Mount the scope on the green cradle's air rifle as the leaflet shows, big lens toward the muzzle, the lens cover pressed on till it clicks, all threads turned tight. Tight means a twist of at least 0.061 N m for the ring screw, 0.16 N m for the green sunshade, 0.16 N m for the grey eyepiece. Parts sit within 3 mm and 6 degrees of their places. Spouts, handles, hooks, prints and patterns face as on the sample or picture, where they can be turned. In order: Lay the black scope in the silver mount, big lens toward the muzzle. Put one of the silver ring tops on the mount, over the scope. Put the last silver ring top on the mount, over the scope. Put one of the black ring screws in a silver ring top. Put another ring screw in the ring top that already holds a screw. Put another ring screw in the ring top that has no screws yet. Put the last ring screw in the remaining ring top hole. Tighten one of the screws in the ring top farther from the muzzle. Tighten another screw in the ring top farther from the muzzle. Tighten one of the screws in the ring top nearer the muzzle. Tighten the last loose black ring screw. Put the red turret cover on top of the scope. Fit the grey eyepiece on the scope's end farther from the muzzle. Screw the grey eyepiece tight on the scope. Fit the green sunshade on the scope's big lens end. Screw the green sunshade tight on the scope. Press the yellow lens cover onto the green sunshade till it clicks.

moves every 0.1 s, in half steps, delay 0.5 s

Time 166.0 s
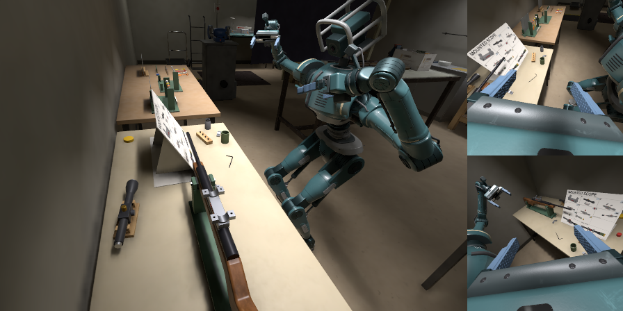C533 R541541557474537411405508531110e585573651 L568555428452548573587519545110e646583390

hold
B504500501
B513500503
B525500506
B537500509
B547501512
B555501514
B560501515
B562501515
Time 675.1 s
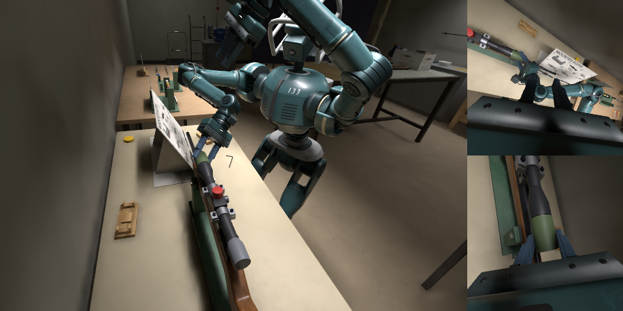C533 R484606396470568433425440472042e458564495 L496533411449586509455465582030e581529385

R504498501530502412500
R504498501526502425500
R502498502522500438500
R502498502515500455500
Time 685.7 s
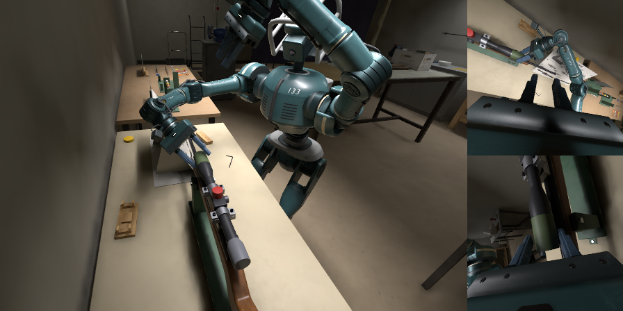C533 R485606397568566469427562473049e461578488 L495533411450586509455465582030e581529385

R496498499467500593500
R496498499470500588500
R495496497472500578500
R495494497476500563500
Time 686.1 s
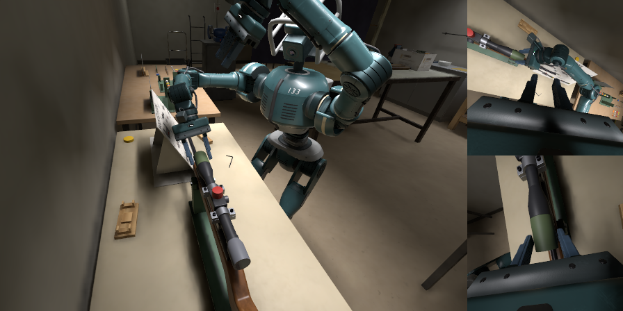C533 R484606397519586452406501466049e457565496 L495533411450586509455465582030e581529385

R497494496483500545500
R500496498490500526460
R500500500499500504460
R500502500506500485460
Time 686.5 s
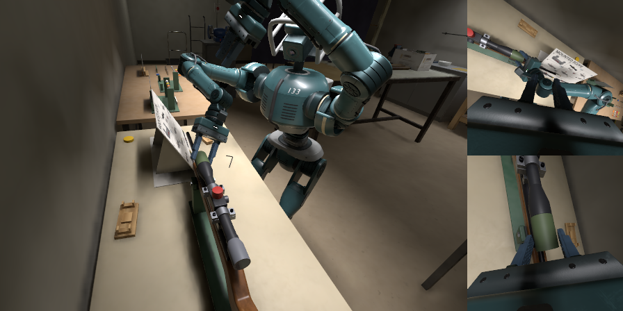C533 R484606396467566432428436473049e460554495 L496533411450586509455465582030e581529385

R498502500514502463490
R500504500521502444490
R500504502525500429490
R502504502529500418500
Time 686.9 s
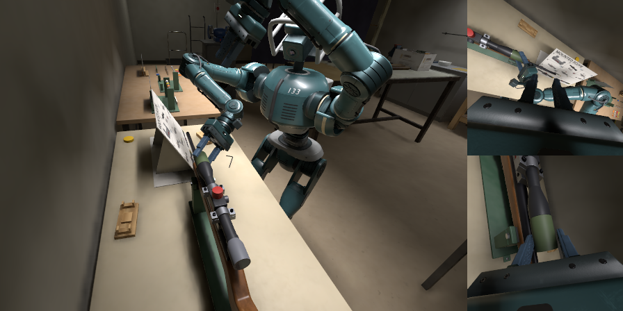C533 R484606396455552427443421479043e462555491 L495533411450586509455465582030e581529385

R502502502530502412500
R504502501532502410500
R504500501532502410500
R505500503530502412500
